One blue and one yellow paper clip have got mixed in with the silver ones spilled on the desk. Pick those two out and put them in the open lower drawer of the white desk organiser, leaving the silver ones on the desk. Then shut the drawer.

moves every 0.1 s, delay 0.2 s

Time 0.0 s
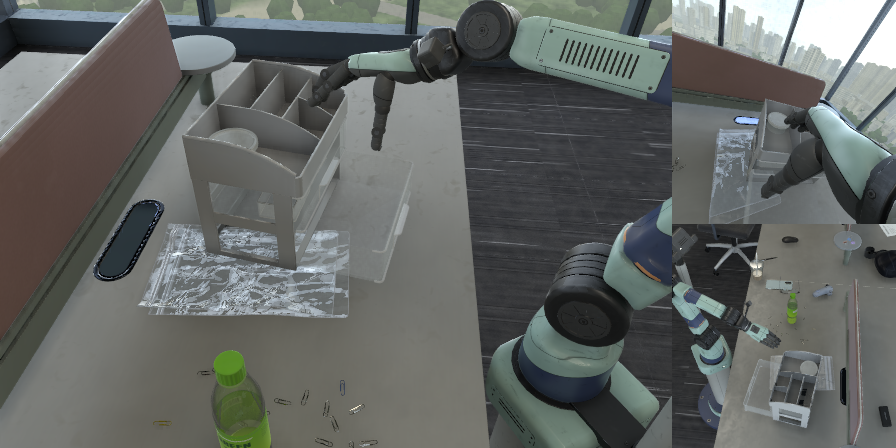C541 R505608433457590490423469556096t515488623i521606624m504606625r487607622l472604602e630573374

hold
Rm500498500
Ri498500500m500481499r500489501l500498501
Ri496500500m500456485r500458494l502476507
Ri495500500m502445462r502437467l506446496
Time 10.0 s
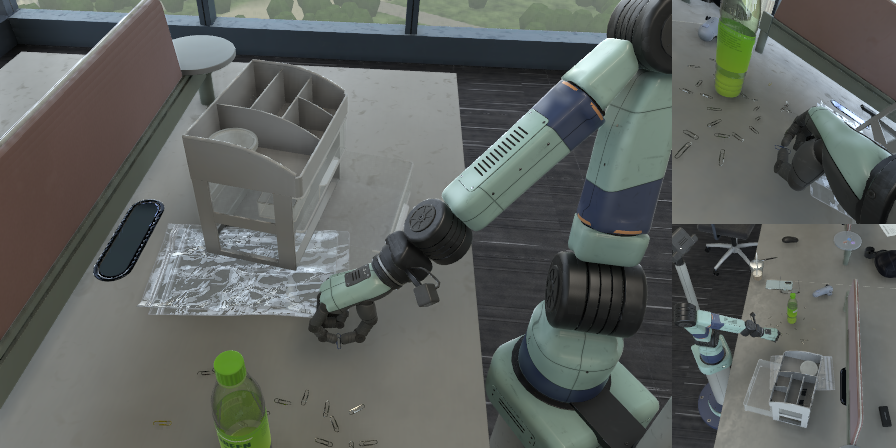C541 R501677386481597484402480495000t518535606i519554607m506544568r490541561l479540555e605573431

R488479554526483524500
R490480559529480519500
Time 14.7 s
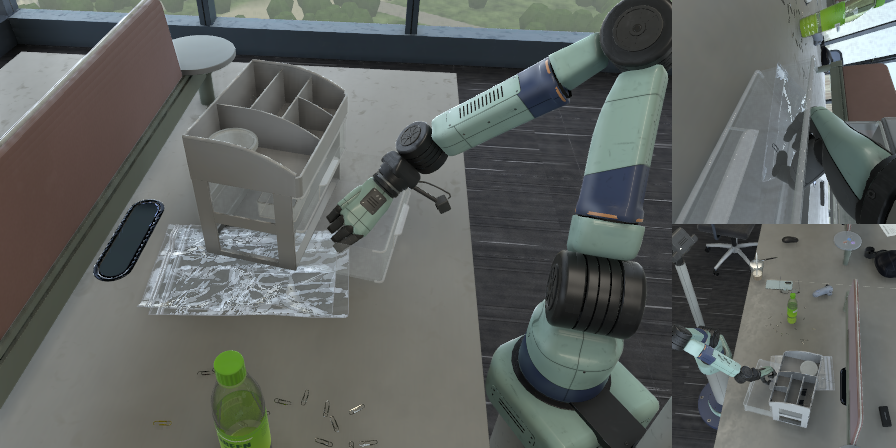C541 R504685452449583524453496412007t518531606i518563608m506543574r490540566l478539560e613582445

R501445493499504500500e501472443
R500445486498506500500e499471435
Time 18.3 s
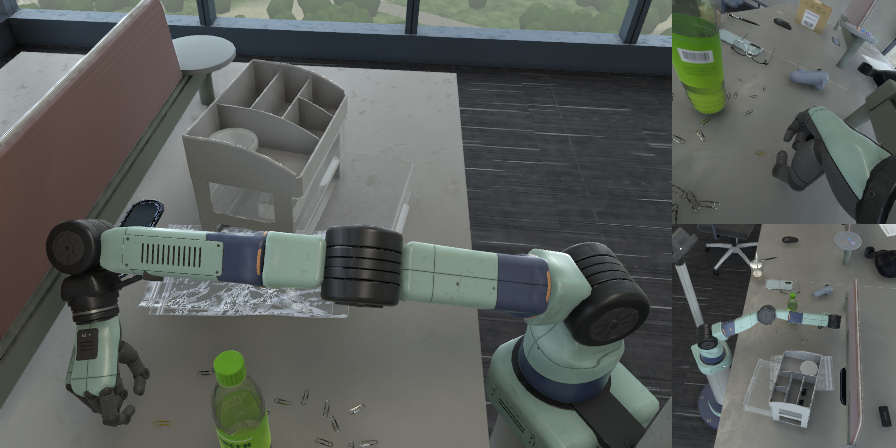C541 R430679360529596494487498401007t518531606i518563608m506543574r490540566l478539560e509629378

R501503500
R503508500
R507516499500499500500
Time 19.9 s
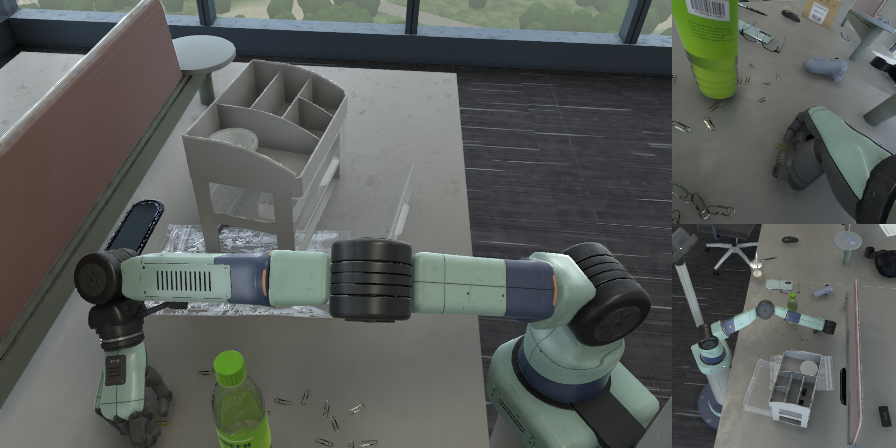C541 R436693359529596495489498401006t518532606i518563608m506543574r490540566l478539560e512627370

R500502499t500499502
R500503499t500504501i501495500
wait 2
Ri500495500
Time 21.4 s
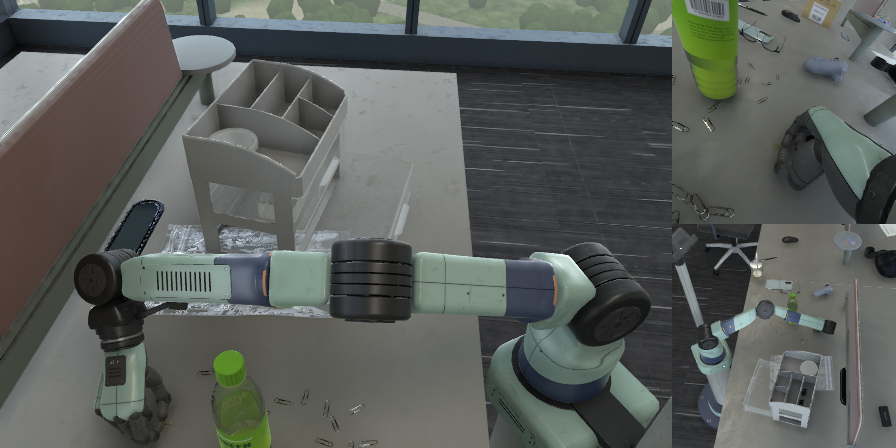C541 R436693359529596495489498401000t518536606i519554607m507543570r490540562l479539557e512627370

R490468502
R490470502i500498500
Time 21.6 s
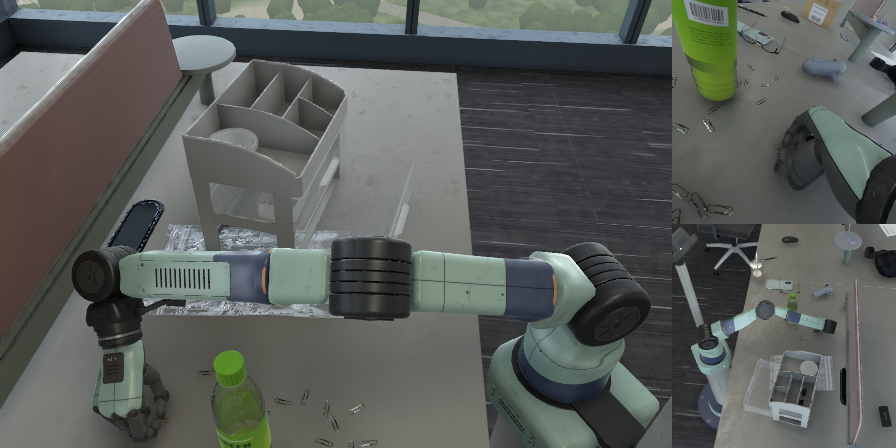C541 R435690359529596495489498401000t518536606i519554607m507544569r490540561l479540556e512627372

R492476502
R495485501
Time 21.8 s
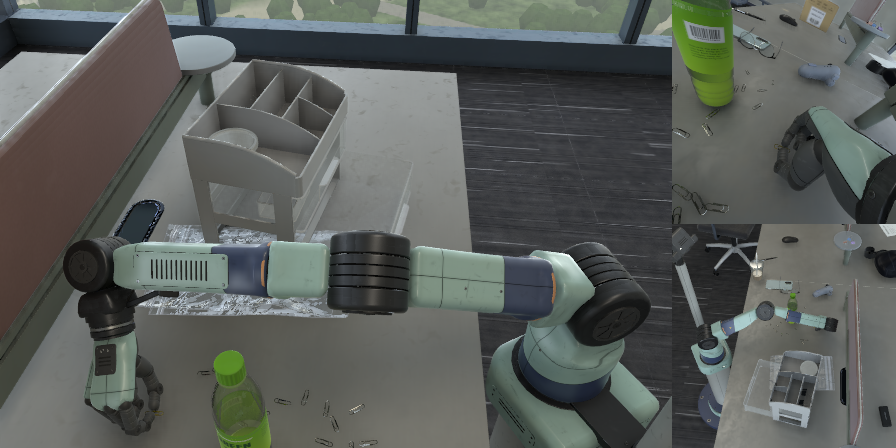C541 R433684360529596495489498401000t518536606i519554608m507544569r490541561l479540555e511627374

hold
hold
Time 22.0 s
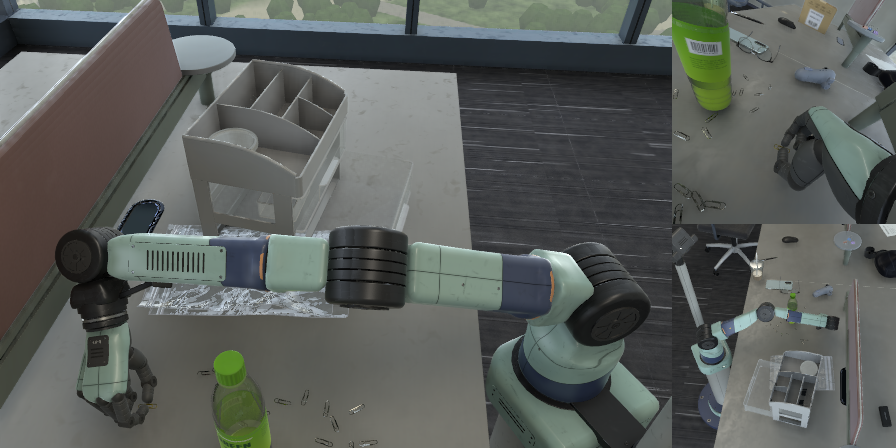C541 R432681360529596495489498401000t518536606i519554608m507544568r490541561l479540555e510627376

hold
hold
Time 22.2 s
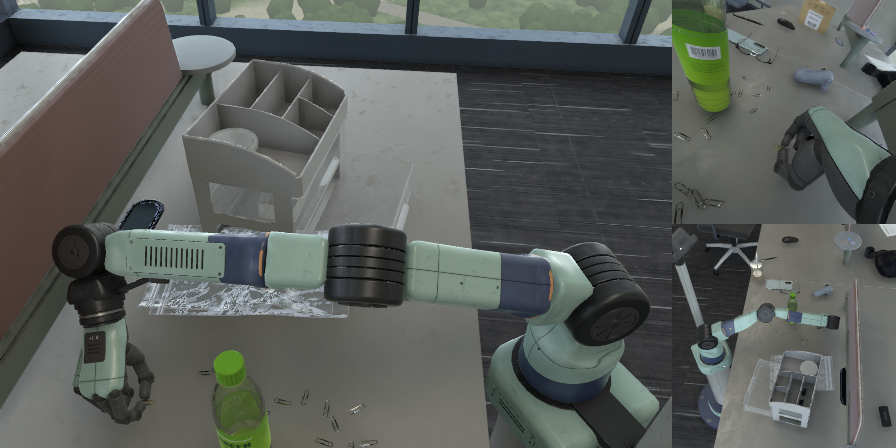C541 R432681360529596494489498401000t518536606i519554608m507544569r490541561l479540555e510627377

R502499501499500503500
R504498504499500507500
R509496509499501514500e521464476
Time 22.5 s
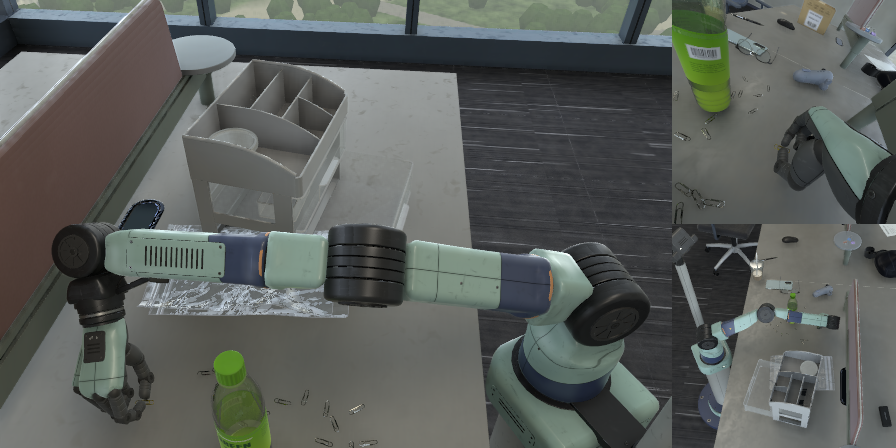C541 R432681360529596494489497401000t518536606i519554608m507544569r490541561l479540555e510627376

R513494514499502521500e531451470
R518491519498504529500e543439468
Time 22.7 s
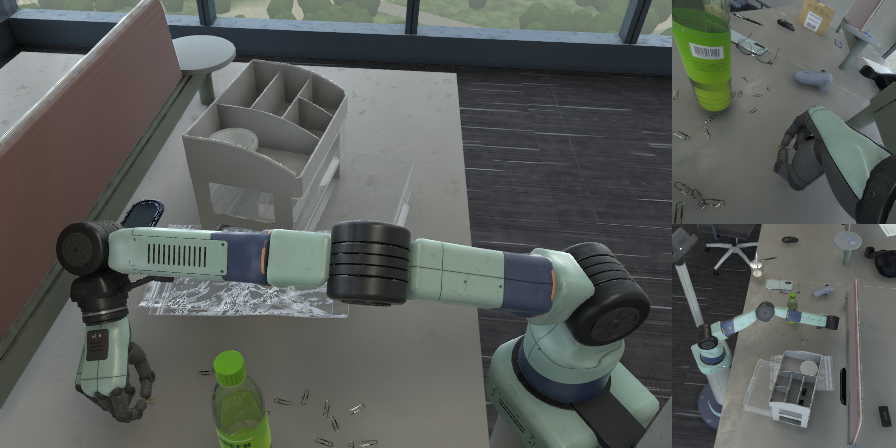C541 R433680361523597493489496401000t518536606i519554608m507544568r490541561l479540555e513623374

R522490523498505535500e552434474
R527489527498506539500e557433482
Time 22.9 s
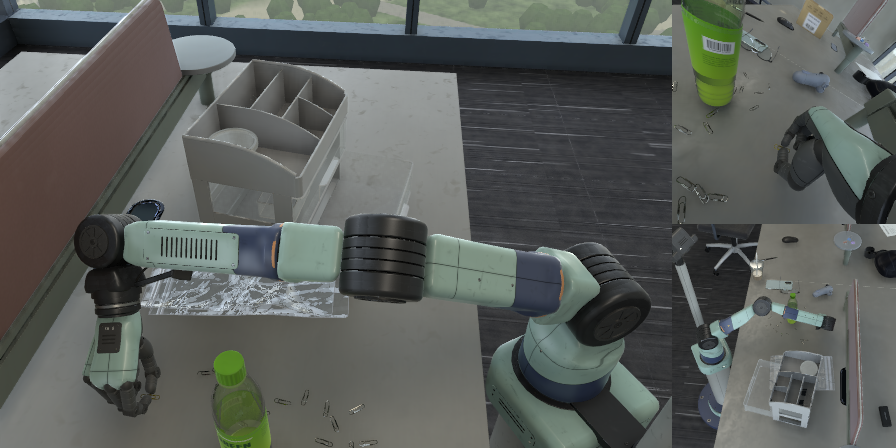C541 R434679363510599492488493401000t518536606i519554608m507544568r490541561l479540555e518614369

R530490530499507540500e557438491
R532491533499507541500e556444499
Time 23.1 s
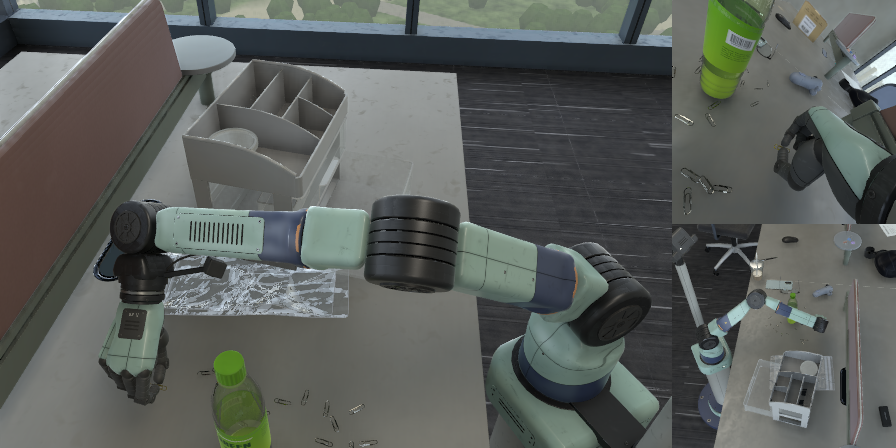C541 R437677367489599490487489402000t518536606i519554608m507544568r490541561l479540555e527603365

R534492535500507540500e551452507
R536492538501508539500e546459513
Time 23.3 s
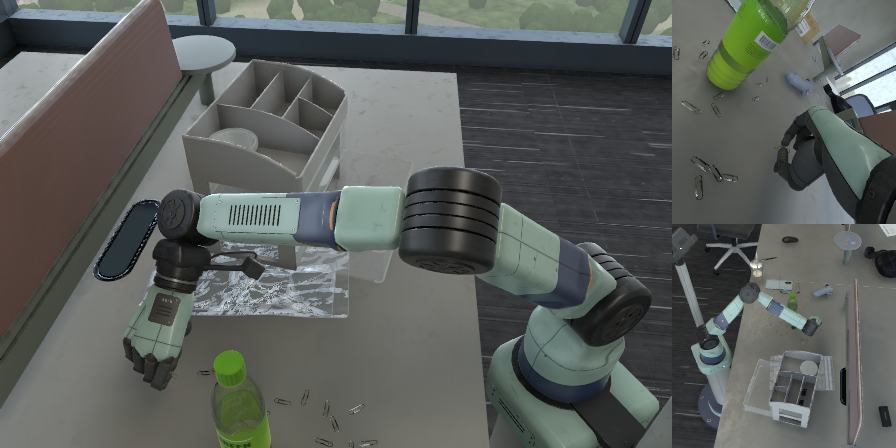C541 R441675372467594490486484402000t518536606i519554608m507544568r490541561l479540555e536594364

R536492539502508535500e539466516
R532493536503507527500e528477513
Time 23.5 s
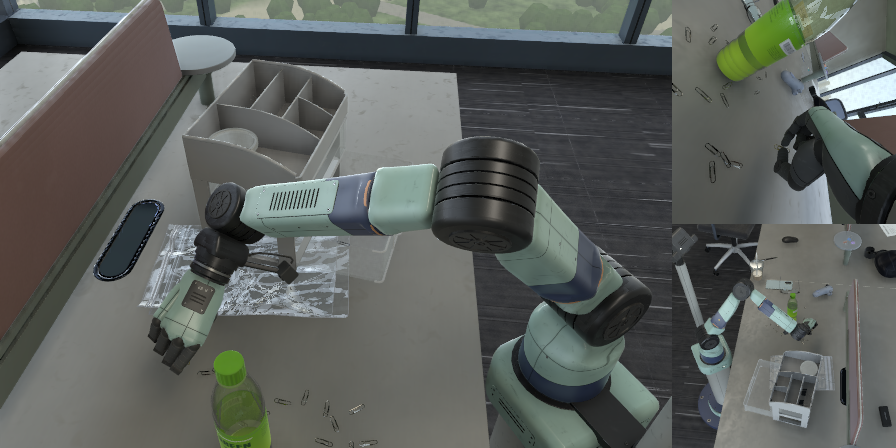C541 R445674377447585491486481403000t518536606i519554608m507544568r490541561l479540555e543587366

R526497530503505518500e509499485
R521497524502504512500e492523456
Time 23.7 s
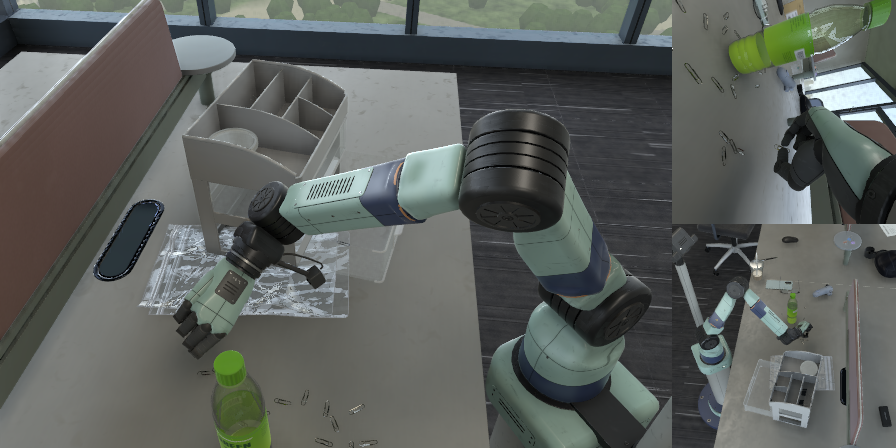C541 R450672383433574495485479403000t518536606i519554608m507544568r490541561l479540555e549582369

R518496521502503509500e481540438
R519493522502503508500e479547439
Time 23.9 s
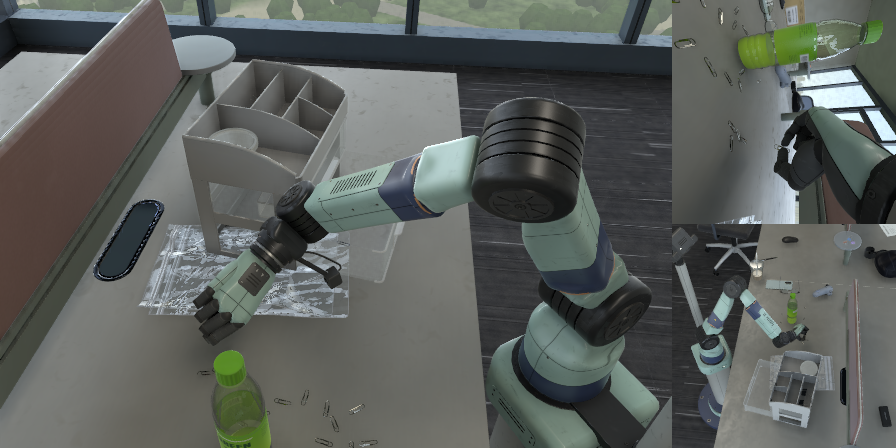C541 R453672388428569497484479404000t518536606i519554608m507544568r490541561l479540555e549584365

R526490531504505508500e478548449
R535489541505506506500e477547461
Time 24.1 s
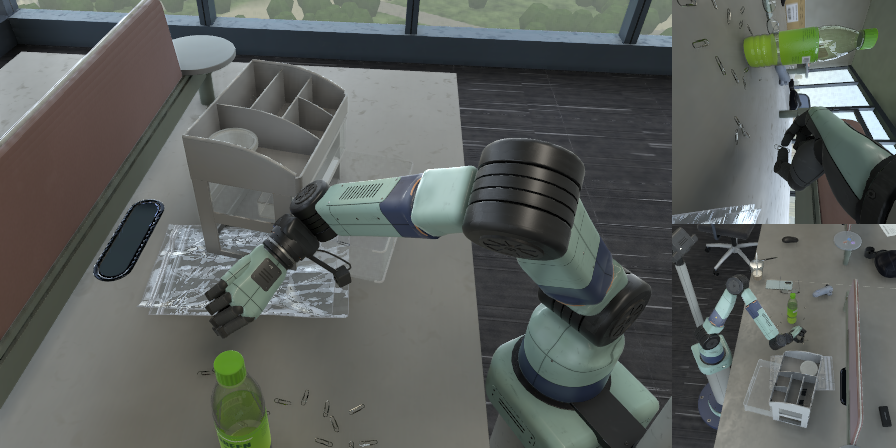C541 R456670391425566499483479404000t518536606i519554608m507544568r490541561l479540555e546591355

R542489550506508504500e476542474
R545489554506508502500e474536488
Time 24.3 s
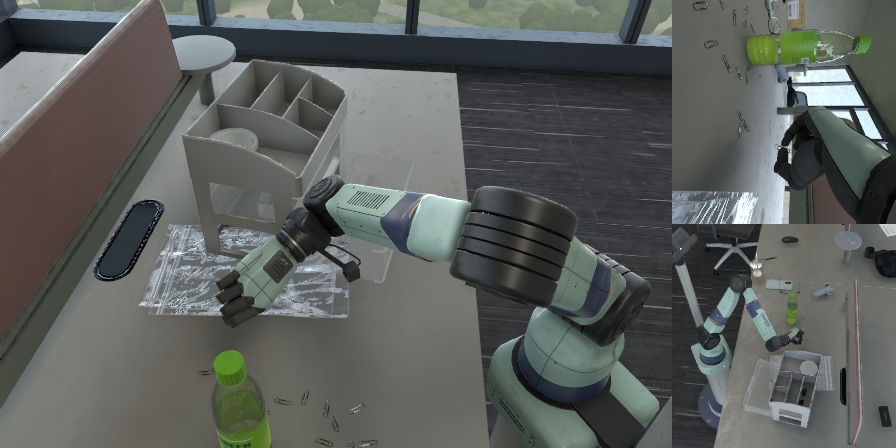C541 R461669397422563503481481404000t518536606i519554608m507544568r490541561l479540555e543598348

R546491555506509499500e475527500
R547492556505510496500e475520511
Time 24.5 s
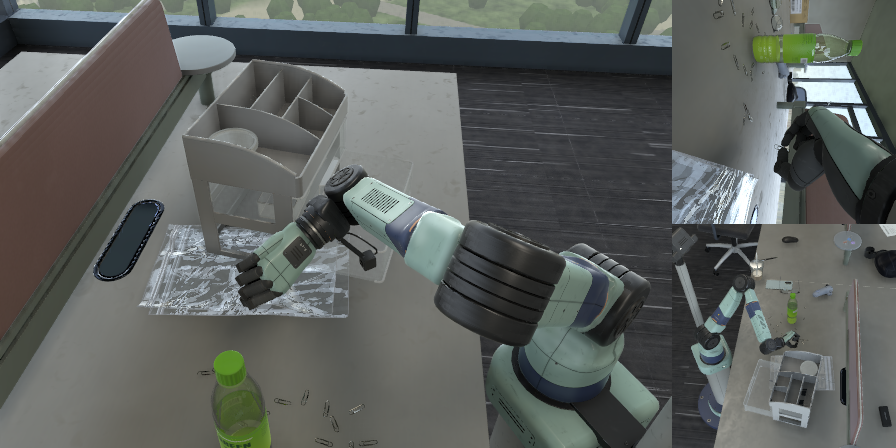C541 R468667406421561509477483404000t518536606i519554608m507544568r490541561l479540555e539604344

R547494557504510492500e476512519
R546495557503510489500e480502528
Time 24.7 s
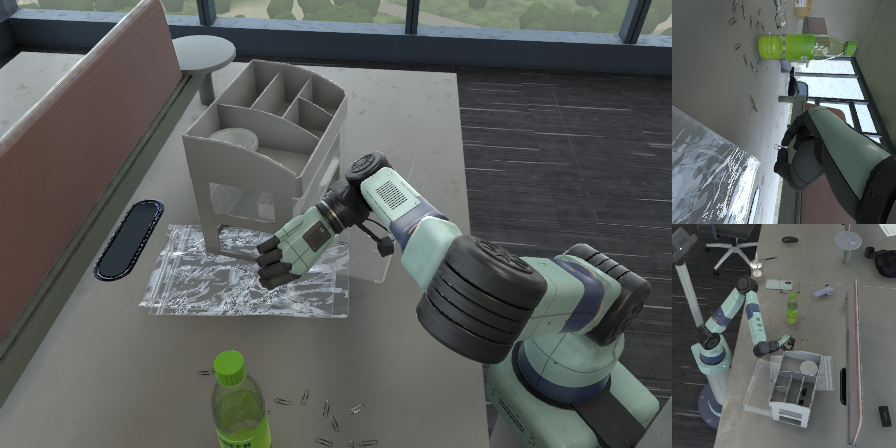C541 R475665414422561514472487405000t518536606i519554608m507544568r490541561l479540555e535607345

R546496558502510486500i500497498e491482537
R545496558500510484500e505463546
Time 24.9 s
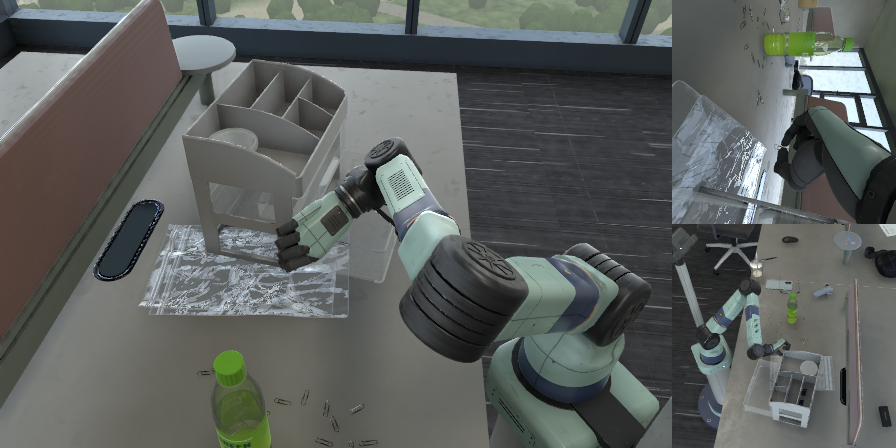C541 R482665424426565520466490406000t518536606i519554608m507544568r490541561l479540555e531608349

R546497558498510482500e517450554
R545500557495509481500e524447559
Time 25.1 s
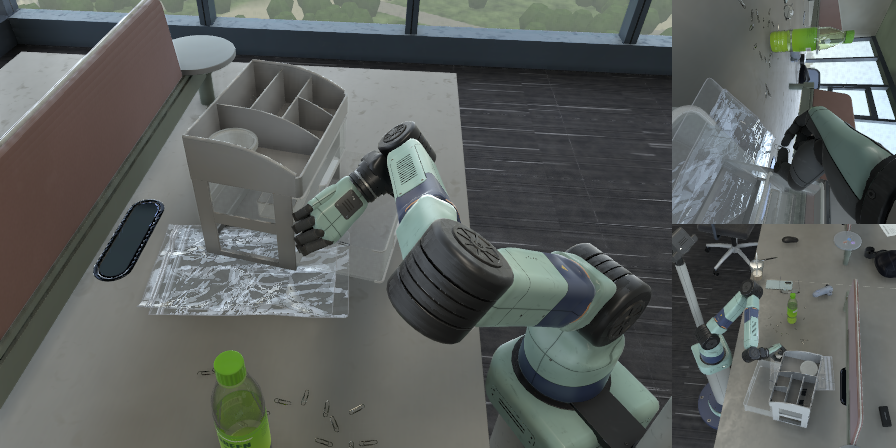C541 R489664433433570524461493408000t518536606i519554608m507544568r490541561l479540555e531604356

R543503554494508482500e525453561
R538509549494507485500e513471557
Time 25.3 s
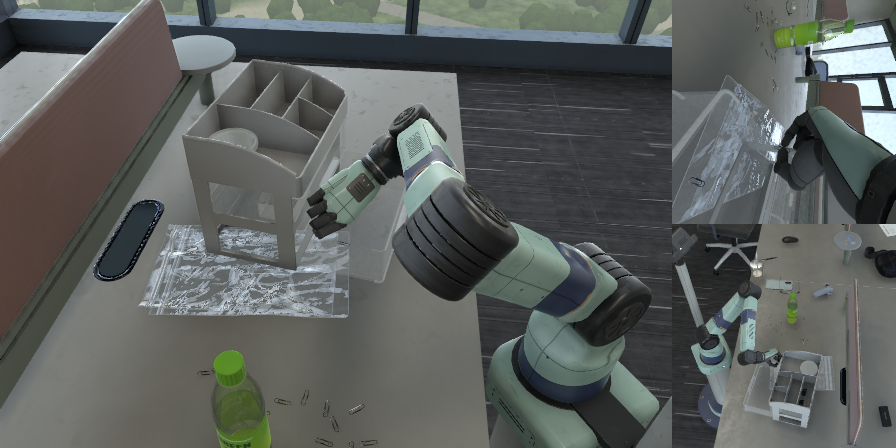C541 R497664442441577526455496411000t518535606i519554608m507544568r490541561l479540555e534596365

R530517540495505488500e504485549
R521524530496504492500e500493542
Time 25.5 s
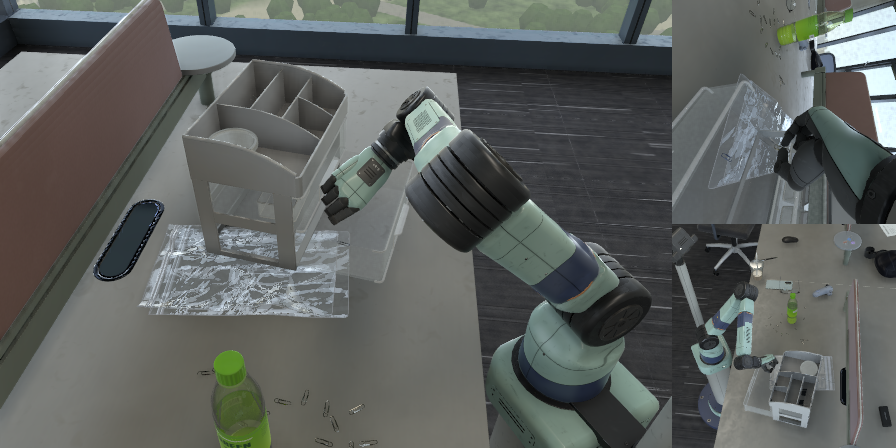C541 R503665450449582525452496413000t518535606i519554608m507544568r490541561l479540555e537589374

R511527519e497498532
R504528511e496500524
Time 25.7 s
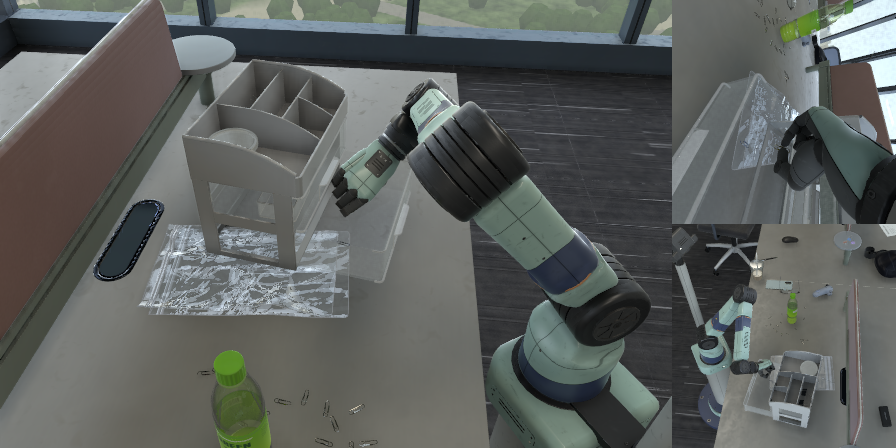C541 R508669456454586524449497414000t518535606i519554608m507544568r490541561l479540555e537588381

R500530506499501499500e521482529
R499530503e548464542
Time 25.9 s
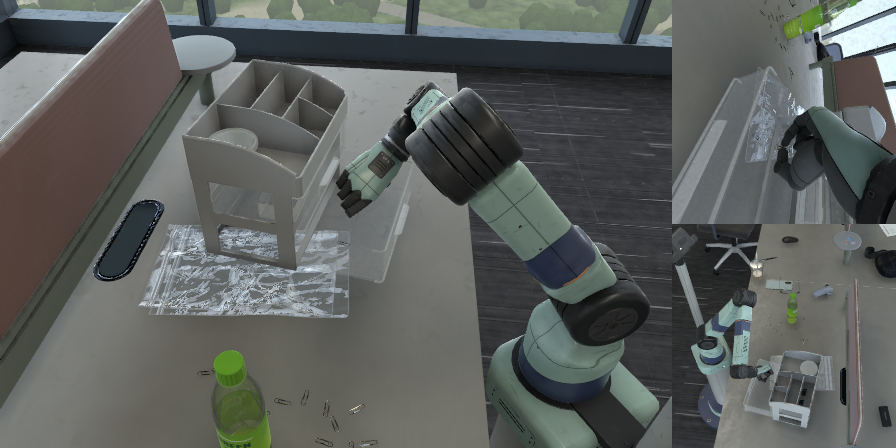C541 R509673458456587523448497414000t518535606i519554608m507544568r490541561l479540555e537588386

R498529502e569455553
R497525500e572461555
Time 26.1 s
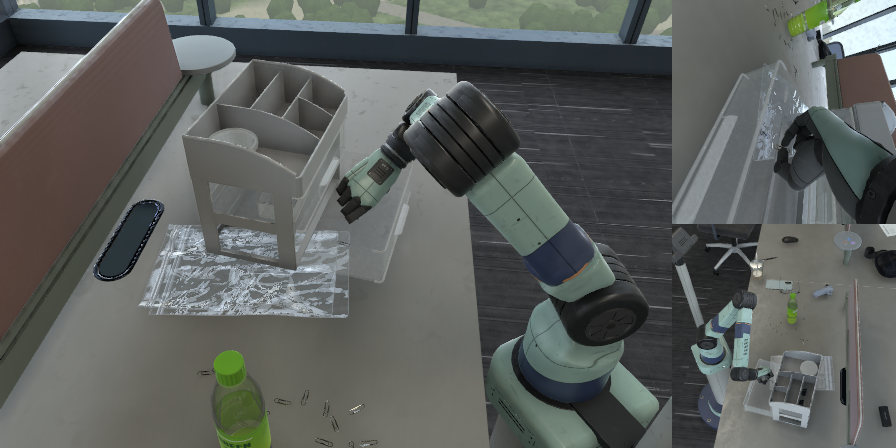C541 R509679459456587523448496415000t518535606i519554608m507544568r490541561l479540555e541584391

R496522500501499500500e562473551
R496517499e550483543
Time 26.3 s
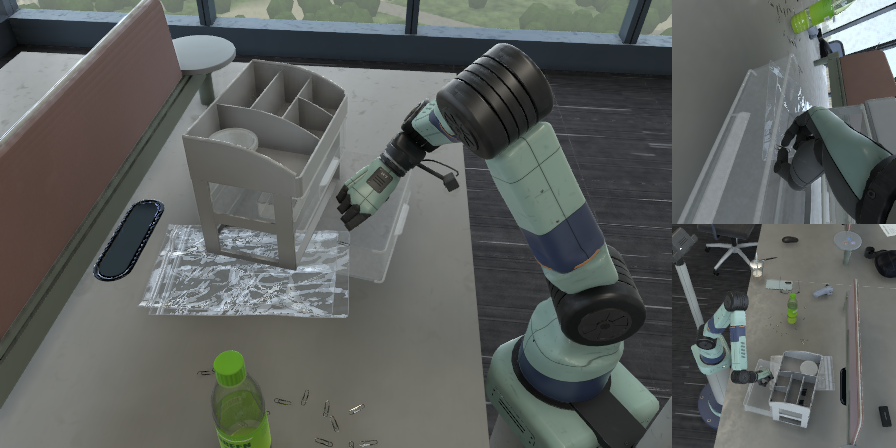C541 R509683459457587523448496415000t518535606i519554608m507544568r490541561l479540555e552577401

R497512499501499500500e535491531
R498507499i500498499e522495520
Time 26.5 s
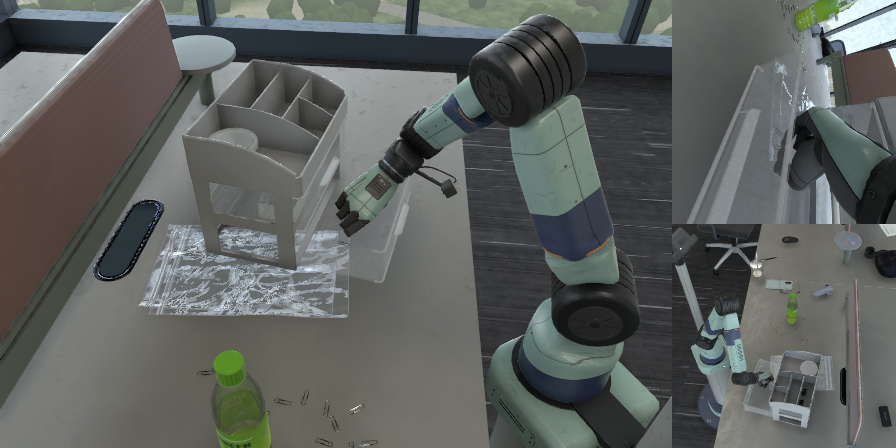C541 R508686459457587523448497415000t518535606i519554608m507544568r490541561l479540555e561574408

Rt500501500i500499500
Rt500499500i500501500
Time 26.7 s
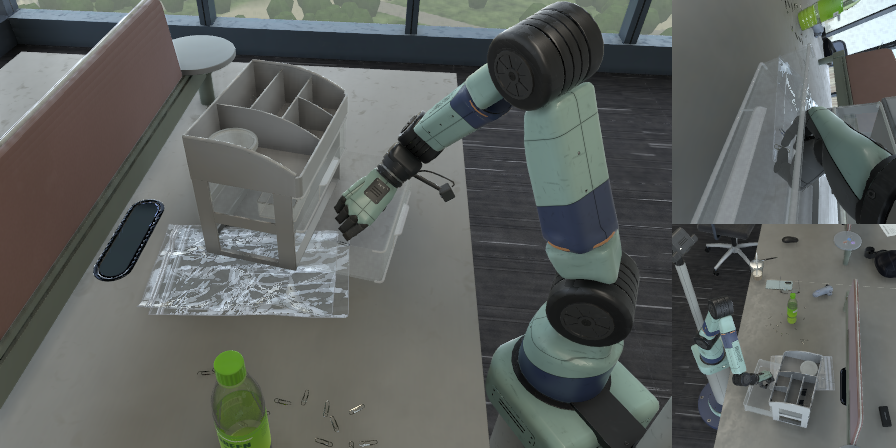C541 R508688459456587523448497414000t518535606i519554608m507544568r490541561l479540555e565573412

Rt500496500i500503500
R499500500t500494500i499506499
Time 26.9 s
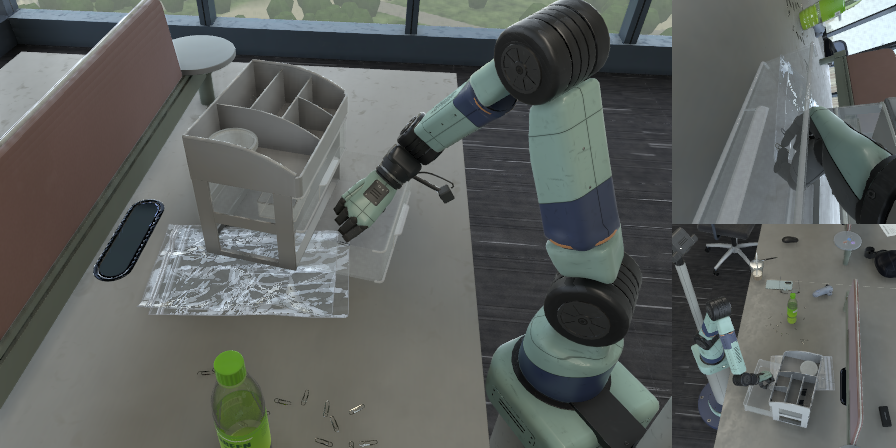C541 R508688459456587523448497414000t518535606i519554608m507544568r490541561l479540555e566573413

Rt500497500i499508500m500500502r500500502l500500502
Rm500499503l500499503
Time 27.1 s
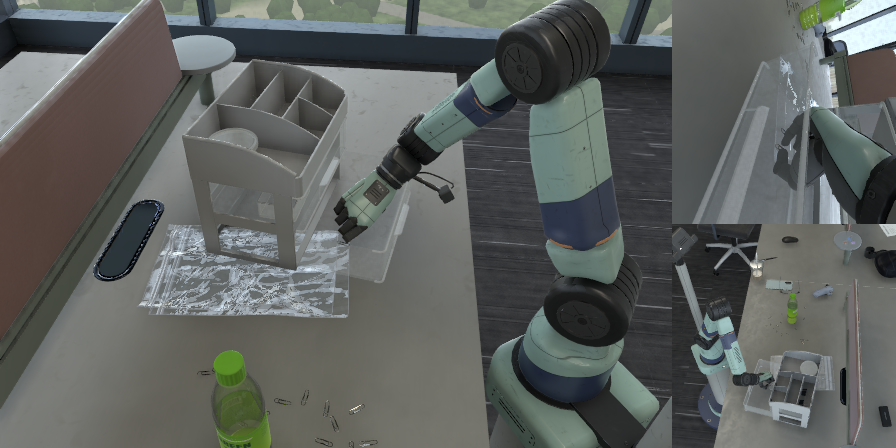C541 R508688459456587523448497414003t518532606i519557608m507544568r490541561l479540555e566573413

Rm500499504l500498503
Rr500500502l500499503
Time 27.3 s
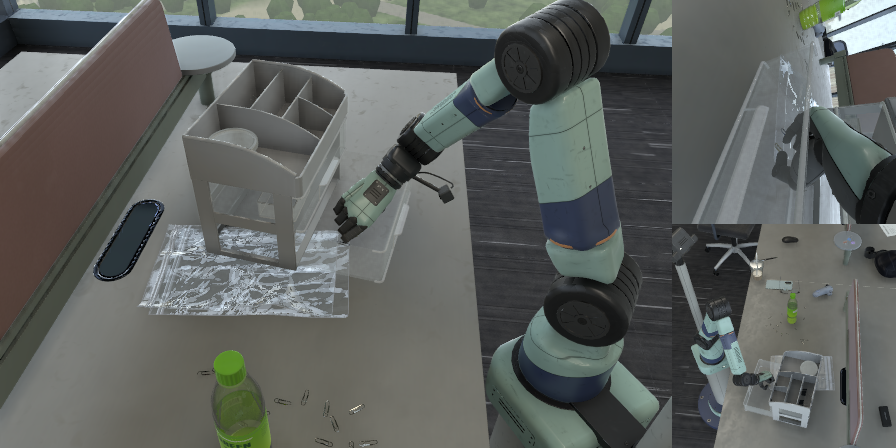C541 R507688459456587523448497414007t518531606i518562608m507544570r491541562l479540557e566573413

Rm500500502
Rm500500502r499500502
Rr499500502
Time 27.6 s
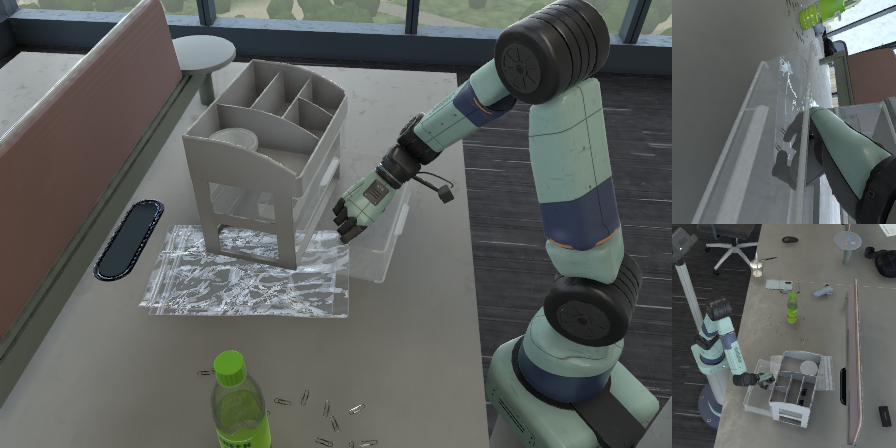C541 R507688459456587523448497414006t518531606i518563608m507543574r490541565l478539559e566573413

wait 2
R501496500
R501491499
R502480499
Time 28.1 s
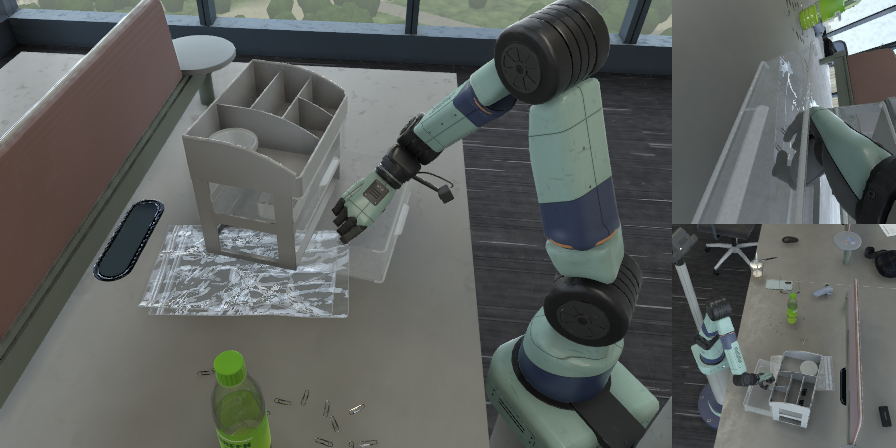C541 R507688459456587523448497414006t518531606i518563608m507543574r490541566l478539560e566573413

R503473499
R503477499e523491492
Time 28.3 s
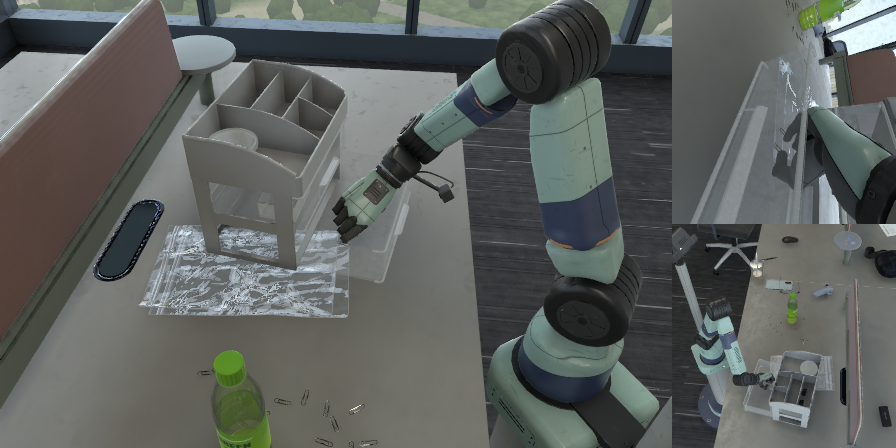C541 R508687459456587523448497414006t518531606i518563608m507543574r490541566l478539560e568572412

Re523494501
R501494500e522496509
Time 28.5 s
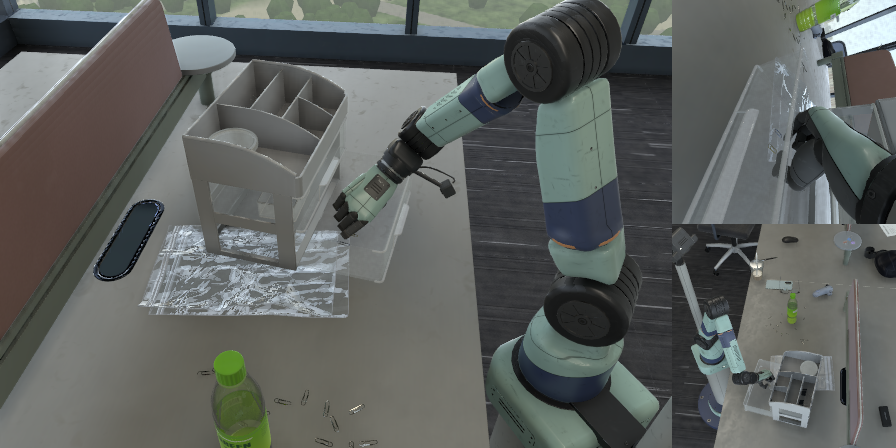C541 R508682459456587523448497414006t518531606i518563608m507543574r490541566l478539560e571570410

R500498500e521497512
Re520498512
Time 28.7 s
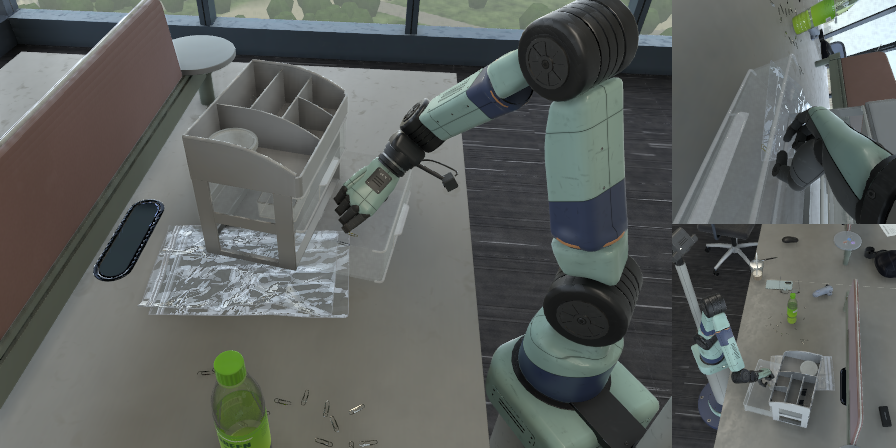C541 R508680459456587523448497414006t518531606i518563608m507543574r490541566l478539560e575570411

Re519499513
Re519499513
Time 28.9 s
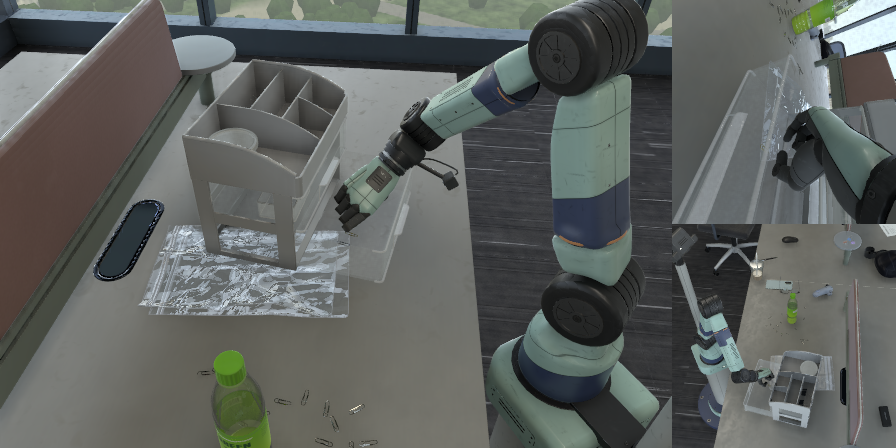C541 R508680459456587523448497414006t518531606i518563608m507543574r490541566l478539560e578569413

Re519500513
Re518500513
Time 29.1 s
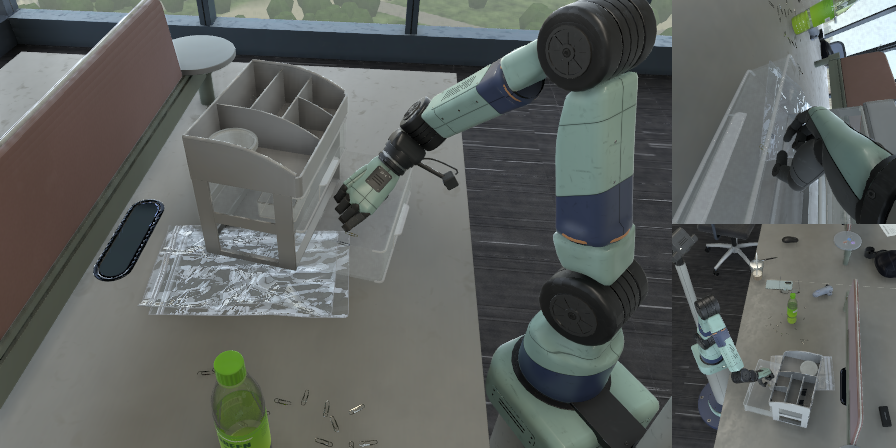C541 R508680459456587523448497414006t518531606i518563608m507543574r490541566l478539560e581569415

Re518501513
Re518501513
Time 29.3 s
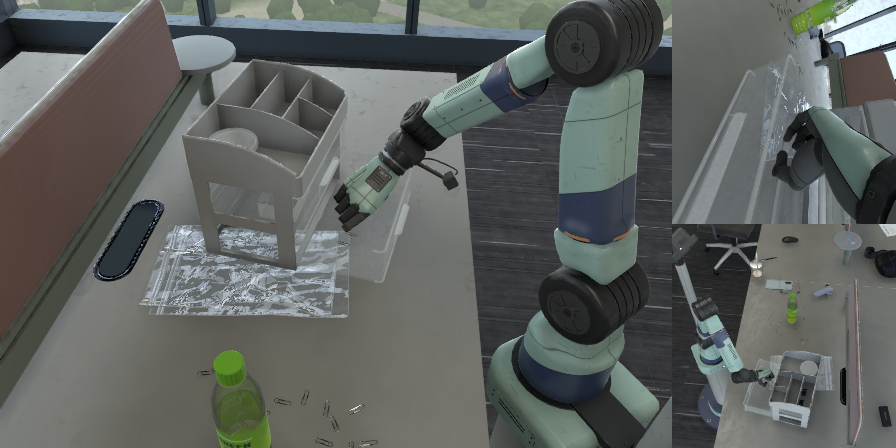C541 R508680459456587523448497414006t518531606i518563608m507543574r490541566l478539560e584569417

Re519502514
Re520503514
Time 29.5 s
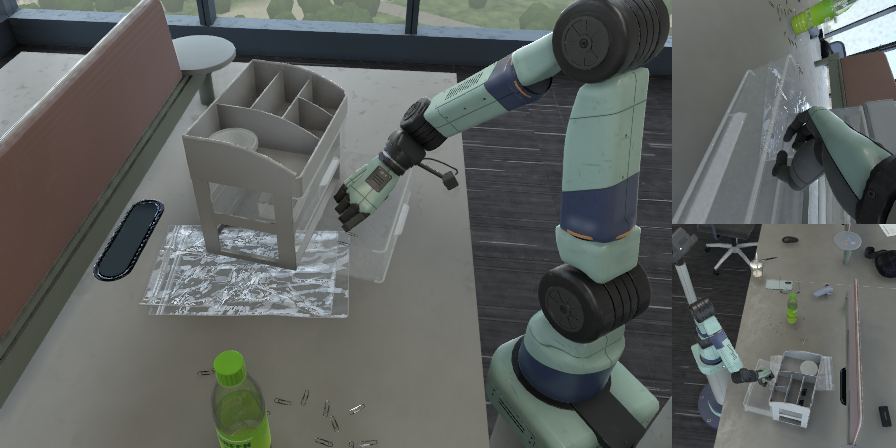C541 R508680459456587523448497414006t518531606i518563608m507543574r490541566l478539560e587569419

Re521503515
Re521504516
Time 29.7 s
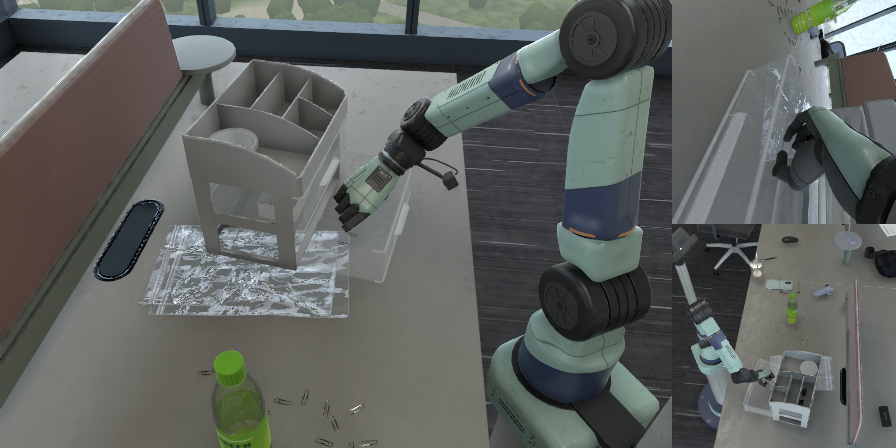C541 R508680459456587523448497414006t518531606i518563608m507543574r490541566l478539560e590570421

Re522505517
Re523506518
